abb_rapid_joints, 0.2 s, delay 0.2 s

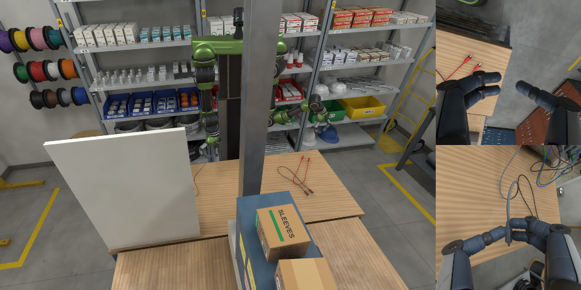R joints 0 -15 142 8 -106 78, 420 -275 143, 46 -51 -73, -1 -82 57, 5, tips 0 -11 127, 12 10 129, -12 11 130. L joints 50 -4 137 -23 -96 -135, 304 521 152, 22 4 -97, -17 98 0, 22, tips 0 20 130, 12 -19 131, -12 -19 130. Torso joints 679. Base. Camera 1509 -314 1113, -78 9 -63, 14 99 -3
T_ROB_R: MoveAbsJ [-0.1,-14.9,142.2,8.3,-105.7,77.6], vmax, fine, tool0;
T_ROB_R: g_MoveTo 4.6;
T_ROB_R: Set_thumb [0.0,-11.5,126.5];
T_ROB_R: Set_index [11.5,9.6,129.2];
T_ROB_R: Set_middle [-11.5,10.9,129.8];
T_ROB_L: MoveAbsJ [50.0,-3.8,136.8,-22.6,-96.3,-135.3], vmax, fine, tool0;
T_ROB_L: g_MoveTo 21.6;
T_ROB_L: Set_thumb [0.0,19.7,129.6];
T_ROB_L: Set_index [11.5,-18.8,130.8];
T_ROB_L: Set_middle [-11.5,-19.1,130.3];
Set_torso [678.6];
Set_base [0.0,0.0,0.0];

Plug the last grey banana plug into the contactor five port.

T_ROB_R: MoveAbsJ [11.6,-15.9,142.0,0.9,-99.1,30.9], vmax, fine, tool0;
T_ROB_R: g_MoveTo 0.0;
T_ROB_R: Set_thumb [0.0,-3.0,121.6];
T_ROB_R: Set_index [11.5,3.0,125.8];
T_ROB_R: Set_middle [-11.5,2.6,125.4];
T_ROB_L: Set_thumb [0.0,19.5,129.5];
T_ROB_L: Set_index [11.5,-19.5,130.3];
T_ROB_L: Set_middle [-11.5,-19.8,130.2];
Set_base [0.0,-0.1,0.0];
